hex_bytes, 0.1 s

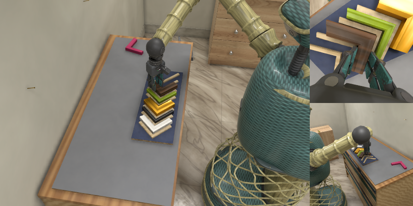R 7 1048 1080, 1 100 0, -81 0 -58, 33. Base. Camera 1102, 0 74 67, 100 0 0

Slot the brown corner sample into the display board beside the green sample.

7FA806823800800800FFF800800800
